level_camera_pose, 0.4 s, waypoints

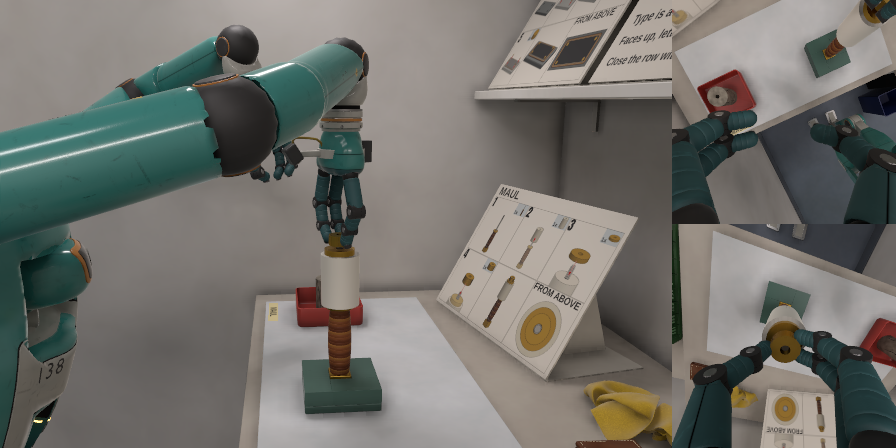R 6 186 848, 0 100 0, -43 0 90, 21, tips 0 -20 145, 12 18 146, -12 18 146. L -104 133 1045, 27 95 -13, -38 -1 -93, 50, tips 0 34 131, 12 -33 132, -12 -33 132. Base. Camera 1247, 0 20 98, 100 0 0
R502547462500600500457500590021t500500500i500500500m500500500 L474533511527595487462499407050t500500500i500500500m500500500 B500500500

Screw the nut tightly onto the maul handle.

R501547462499600500547500588006t500521491i500484494m500483493 Li500499500
